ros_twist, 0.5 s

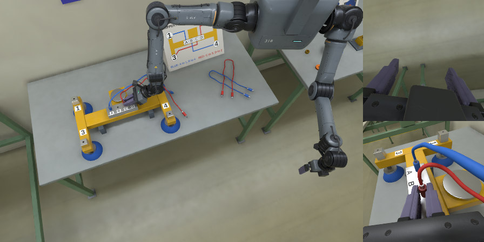R 238 -789 172, 19 -86 -47, -98 -22 0, 15. L 618 175 136, 0 0 -100, 0 -100 0, 94. Base. Camera 911 -497 1335, -43 1 -90, 1 100 1

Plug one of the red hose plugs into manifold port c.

right_twist: {linear: {x: -0.003, y: 0.003, z: -0.016}, angular: {x: 0.03, y: 0.01, z: 0.00}}
right_gripper: {position: 0.000}
left_twist: {linear: {x: 0.000, y: 0.000, z: 0.000}, angular: {x: 0.00, y: 0.00, z: 0.00}}
left_gripper: {position: 0.094}
cmd_vel: {linear: {x: 0.000, y: 0.000}, angular: {z: 0.000}}
